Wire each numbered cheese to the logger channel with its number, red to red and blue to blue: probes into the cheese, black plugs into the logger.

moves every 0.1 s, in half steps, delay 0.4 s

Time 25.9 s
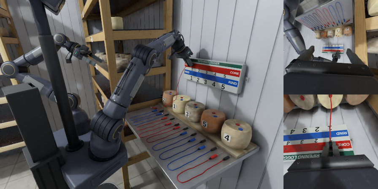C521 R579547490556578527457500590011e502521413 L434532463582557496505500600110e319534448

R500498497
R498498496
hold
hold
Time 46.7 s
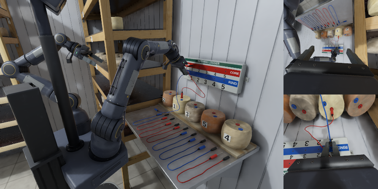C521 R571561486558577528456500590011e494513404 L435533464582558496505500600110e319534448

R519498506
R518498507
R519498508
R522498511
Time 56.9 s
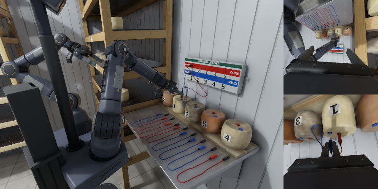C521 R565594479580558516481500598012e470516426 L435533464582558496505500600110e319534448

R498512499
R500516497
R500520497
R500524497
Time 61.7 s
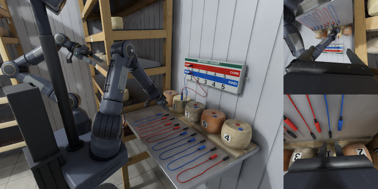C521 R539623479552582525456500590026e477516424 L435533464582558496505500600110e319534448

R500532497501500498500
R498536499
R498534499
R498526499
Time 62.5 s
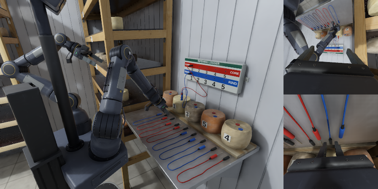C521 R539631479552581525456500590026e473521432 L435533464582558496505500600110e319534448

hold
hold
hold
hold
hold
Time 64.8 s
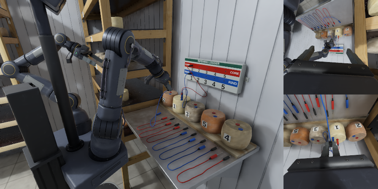C521 R541577463552581526456500590011e480504382 L435533463582557496505500600110e319534449

R597476535
R599494544
R580506539
R558510528
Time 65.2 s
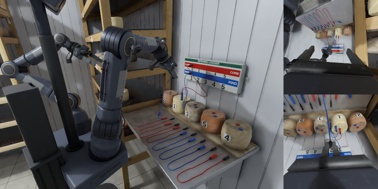C521 R549558460551582526456500590011e481505375 L435533463582557496505500600110e319534448

R540510518
R531508513
R527510512
R527512512
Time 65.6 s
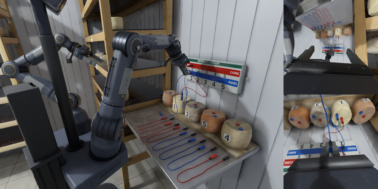C521 R567557468551582525456500590011e486507392 L435533464582558496505500600110e319534448

R525512511
R522510508
R510506503
R503500500
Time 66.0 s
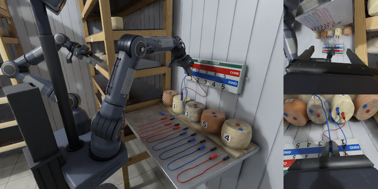C521 R574559471551582525456500590011e490510398 L435533464582558496505500600110e319534448

R498498499
hold
hold
hold
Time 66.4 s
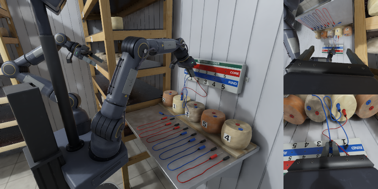C521 R578561473551582525456500590011e493512402 L435533464582558496505500600110e319534448

hold
R497498497
hold
R498498499
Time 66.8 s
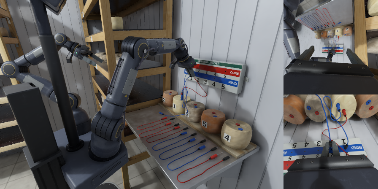C521 R578561473551582525456500590011e493512402 L435533464582558496505500600110e319534448

hold
hold
hold
hold
R506498502501502498500
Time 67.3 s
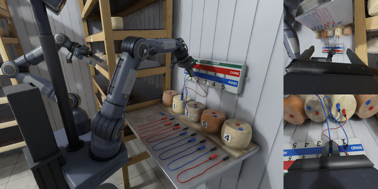C521 R578561473551582525456500590011e493512402 L435533464582558496505500600110e319534448

R513498506
R521498510
R522498508
R520500507
R518500507
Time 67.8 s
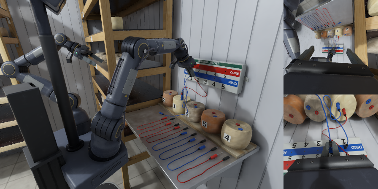C521 R579561473552582525456500590011e493512402 L435533464582558496505500600110e319534448

R518498507
R519498508
R521498510
R523498509
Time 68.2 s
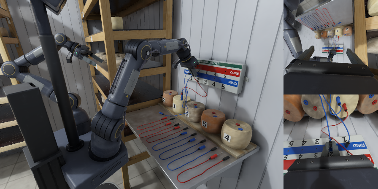C521 R583561476552582525457500590011e496514406 L435533464582558496505500600110e319534448

R527498512
R531498513
R532500514
R527500512
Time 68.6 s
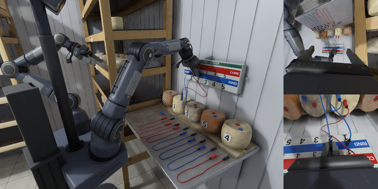C521 R586561477551582525457500590011e499517409 L435533463582557496505500600110e319534448

R506500502
R491500495
R488500492
hold
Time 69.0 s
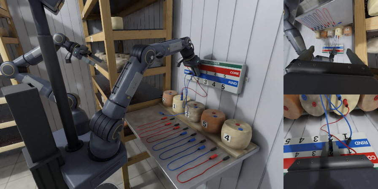C521 R587561478550583524456500590012e501520411 L434532463582557496505500600110e319534448

hold
hold
R491500495499500502510
R491500495499500502508
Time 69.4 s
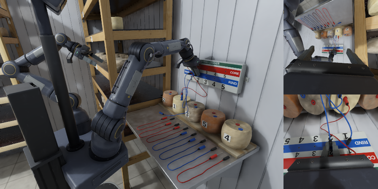C521 R587561478553581526457500590011e499517409 L436533464582558496505500600110e320534449

hold
hold
hold
hold
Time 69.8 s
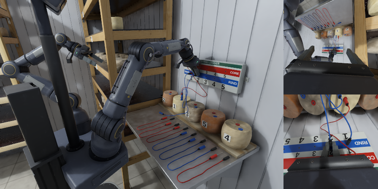C521 R587561477553581526457500590011e498517408 L435533464582558496505500600110e319534448

hold
hold
hold
R491486495
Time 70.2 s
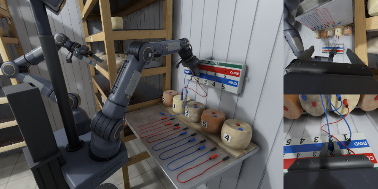C521 R586561477553581525457500590019e498516408 L435533464582558496505500600110e319534448

R478472489502502501508
R450462484505508510500
R425468481510516519500
R401488484518526531500
R391508486525534539500
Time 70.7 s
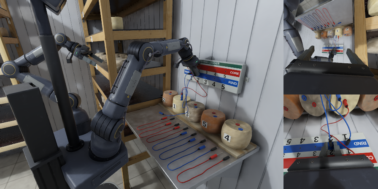C521 R585559477552581525457500590019e498516408 L435533464582558496505500600110e319534448

R384520488528538545500
R386524490527538546500
R387534494527540549500
R397546501524542552500
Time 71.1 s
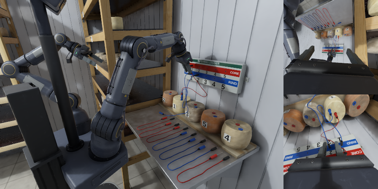C521 R568555474542586527471485594027e492511402 L435533464582558496505500600110e319534448

R420566511519542552500
R442586519513542553500
R465598526509540552500
R477602527505538549500
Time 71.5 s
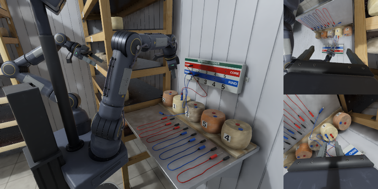C521 R545561472522591535507463593027e486507390 L435533463582558496505500600110e319534449

R483602530504536548500
R483604530504534548500
R485602527504532545500
R486594522503530539500
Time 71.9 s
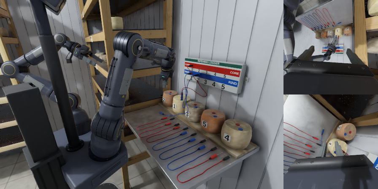C521 R534579477499592540547465581027e487507392 L435533464582558496505500600110e319534448

R489584517503524531500e536534541
R491572511502518523500
R493564505501512517500
R496558502500510513500
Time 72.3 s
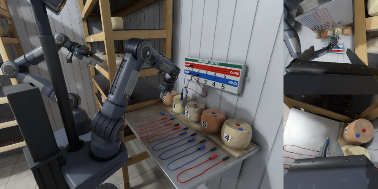C521 R531601483479587544574484566027e496513403 L435533464582558496505500600110e319534448

R497550500499506510500
R498538499499504507500
R500520497
hold
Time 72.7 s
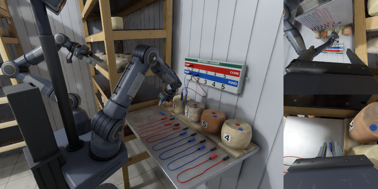C521 R530616485471583548583497556027e503520410 L435533464582558496505500600110e319534448

R498498499
hold
R498500499
R498510499
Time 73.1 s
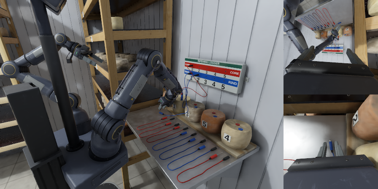C521 R529623485469582548584501554027e507524413 L435533464582558496505500600110e319534448

R496522499
R496532499
R496536499
R497534497
R498528499
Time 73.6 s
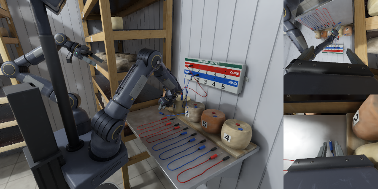C521 R529624486469582548584500554027e507525413 L435533464582558496505500600110e319534448

R501514498501500498500
hold
hold
R498500499500500500474
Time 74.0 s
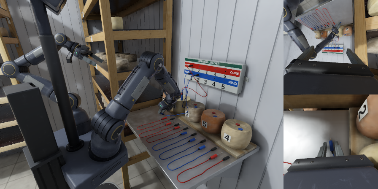C521 R529631486469582548584501554027e510528416 L435533464582558496505500600110e319534448

hold
hold
hold
hold
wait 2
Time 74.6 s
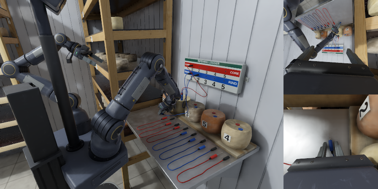C521 R529633486469582549584500554027e511529416 L435533464582558496505500600110e319534448

hold
R498484499
R498466499500498497500
R500440500502492486500
R500424503503484471500
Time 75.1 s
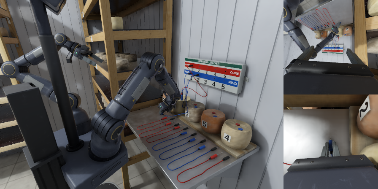C521 R529633486469582549584500554012e511529416 L435533464582558496505500600110e319534448

R499420504503476453500
R499426507502470442500
R501430508503466434500
R502430510504464433500
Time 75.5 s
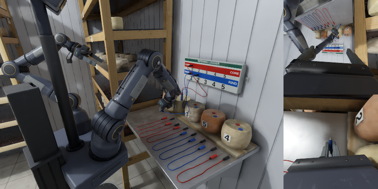C521 R529624486473583548582494557012e507525414 L435533464582558496505500600110e319534448

R505432512500464435500
R509436518496464434500
R515446523489468436500
R519450527483468436500
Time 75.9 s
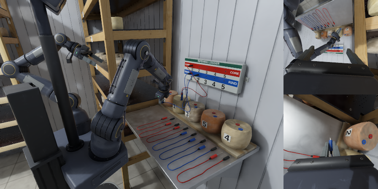C521 R529609488498588547559463572012e494514408 L435533464582558496505500600110e319534448

R524454531478470437500
R528456535473470436500
R530458536472472437500
R534460537472472437500
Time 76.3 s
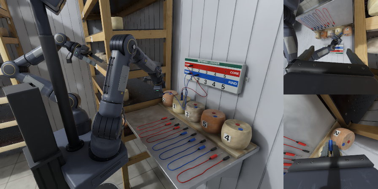C521 R532597492527584547517448584012e481509406 L435533464582558496505500600110e319534448

R544466540471474441500
R555478544470478446500
R554498535475484458500
R543518523484490473500
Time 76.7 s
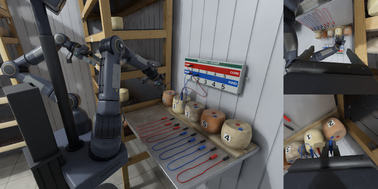C521 R537588499554574540477467591012e466510417 L435533464582558496505500600110e319534448

R527530512492496485500
R510536503
R501536498
R501530496
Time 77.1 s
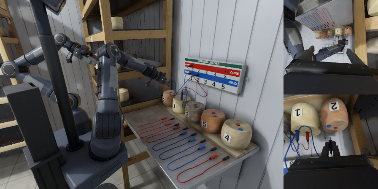C521 R548585508572559537457496590012e459518430 L435533464582558496505500600110e319534448

R501518496
hold
hold
hold
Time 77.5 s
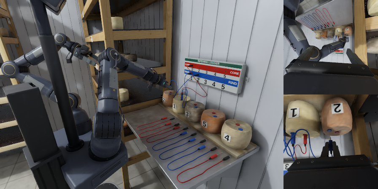C521 R550593509574557536456500590012e457524438 L435533464582557496505500600110e319534448

hold
hold
hold
R501498496
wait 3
R498504496497500500500
R498508496495500503500
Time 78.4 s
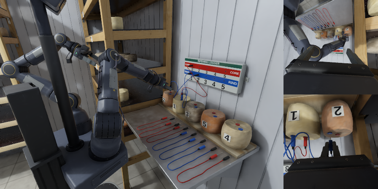C521 R550594509574557536456500590012e457525439 L435533464582557496505500600110e319534448

R498510496
R500510497
R500514497
R500516497
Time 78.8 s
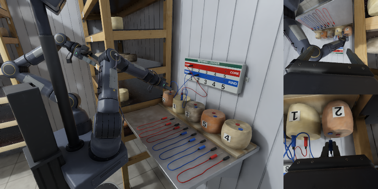C521 R550595509574558535456501590012e457525439 L435533464582557496505500600110e319534448

R501520496
R500524494
R501528496
R501532496497500500500
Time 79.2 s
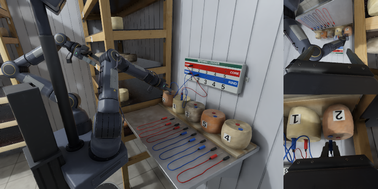C521 R550597509573559534456501590012e458526440 L435533464582557496505500600110e319534448

R501524496
R501522496
R501510496
R501496496
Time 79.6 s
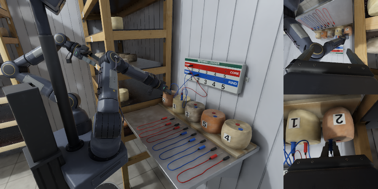C521 R550600509574558535456501590012e456528442 L435533464582557496505500600110e319534448

R501494496
hold
R500494494
hold
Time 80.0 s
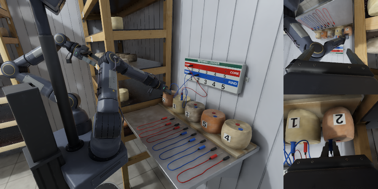C521 R550600509574557535456502590012e455529443 L435533464582557496505500600110e319534448

R500494494500500500510
R500494494500500500507
hold
hold
hold
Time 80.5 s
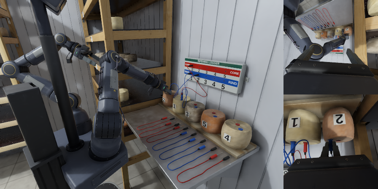C521 R550600509573559535456502590012e457528441 L435533464582558496505500600110e319534448

hold
hold
hold
hold
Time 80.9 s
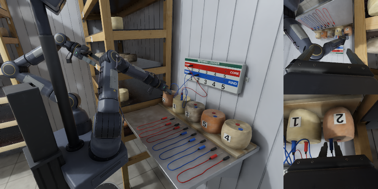C521 R550600508573559535456502590019e457527441 L435533464582557496505500600110e319534448

hold
R492486494
R482472490
R467448483
R455430475500500500503
R456416462
R466416450500502503500
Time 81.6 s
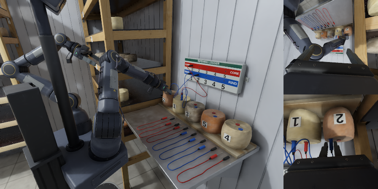C521 R549599508573559534456502590019e457527441 L435533464582558496505500600110e319534448

R490422434498502506500
R512432424496500507500
R526436414498500509500
R527438415498500509500
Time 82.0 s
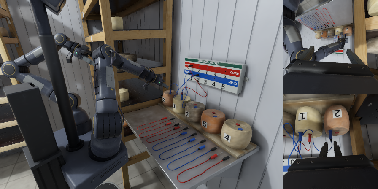C521 R541586504573559535456502590019e451518430 L435533464582557496505500600110e319534449

R524438416498500509500
R526436414496500507500
R526438417496502507500
R529440422496502507500
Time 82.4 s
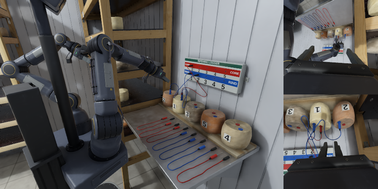C521 R542571489570563534456501590022e456508411 L435533464582557495505500600110e319534449

R537450437498500506500
R549468458498500506500
R556490490
R558504512
